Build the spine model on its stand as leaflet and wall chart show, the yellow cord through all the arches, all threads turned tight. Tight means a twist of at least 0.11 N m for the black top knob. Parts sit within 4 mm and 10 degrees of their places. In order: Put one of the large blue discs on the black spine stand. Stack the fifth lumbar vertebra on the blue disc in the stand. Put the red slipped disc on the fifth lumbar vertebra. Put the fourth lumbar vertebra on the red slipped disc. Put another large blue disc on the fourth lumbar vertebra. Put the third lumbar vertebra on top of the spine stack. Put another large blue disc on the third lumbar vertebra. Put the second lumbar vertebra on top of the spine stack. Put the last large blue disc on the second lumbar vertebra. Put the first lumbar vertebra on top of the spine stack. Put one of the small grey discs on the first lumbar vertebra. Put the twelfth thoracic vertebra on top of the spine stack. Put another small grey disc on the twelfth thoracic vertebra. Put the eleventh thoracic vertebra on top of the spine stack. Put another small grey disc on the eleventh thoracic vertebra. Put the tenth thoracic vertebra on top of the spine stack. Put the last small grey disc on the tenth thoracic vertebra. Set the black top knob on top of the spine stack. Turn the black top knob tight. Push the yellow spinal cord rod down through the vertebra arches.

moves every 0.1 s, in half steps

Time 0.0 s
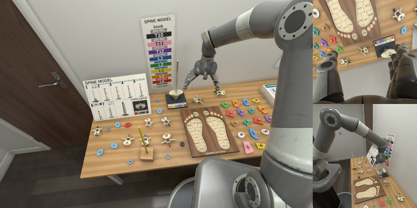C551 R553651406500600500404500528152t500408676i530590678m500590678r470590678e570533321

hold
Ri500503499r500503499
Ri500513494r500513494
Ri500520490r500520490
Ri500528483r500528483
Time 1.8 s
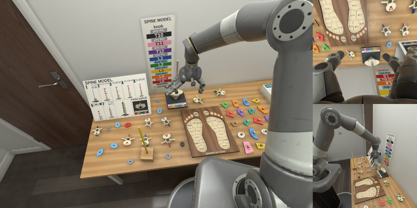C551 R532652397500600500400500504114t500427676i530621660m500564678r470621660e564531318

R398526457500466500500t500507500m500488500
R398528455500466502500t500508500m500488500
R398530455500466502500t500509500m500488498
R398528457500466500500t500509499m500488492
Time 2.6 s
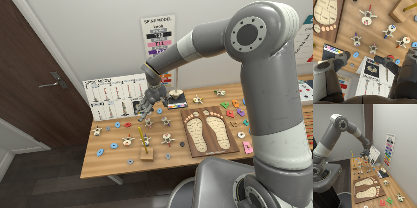C551 R487664377500600500411500454066t500446676i530621660m500535662r470621660e547537324

R400528455498466502500t500512491
R400528456500468502500t500512486
R400530455500468502500t500511488m500499499
R400532455500466502500t500508498i500502498m500493497r500502498
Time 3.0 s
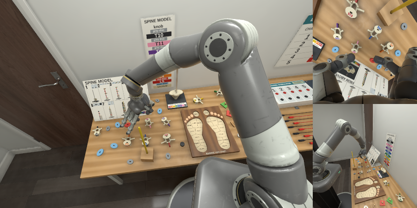C551 R462672366500600499428499430048t500462663i530621660m500533660r470621660e535545327

R402534454500466502500t500498503i500504497m500500499r500504497
R404536454500468502500t500499498m500501501
R404540456500470502500t500501493m500503501
R406544456502470502500t500503498i500499500m500494498r500499500
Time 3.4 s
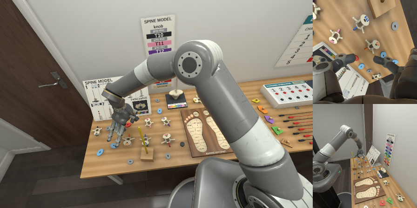C551 R441680356500600498447498415045t500464659i530624657m500533660r470624657e521556329

R408548455500472502500t500499500i500501499m500501500r500501499
R410552455500472502500t500500499
R419554458500476502500
R428556462500478502500
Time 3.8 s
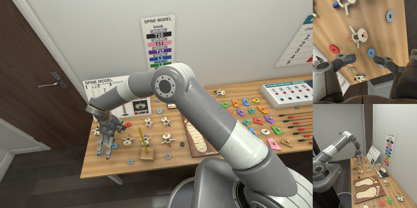C551 R422692347500600498465498406046t500464659i530625657m500533660r470625657e505570327

R443552472502482502500
R460548480502488502500
R478536487500494502500
R491526495
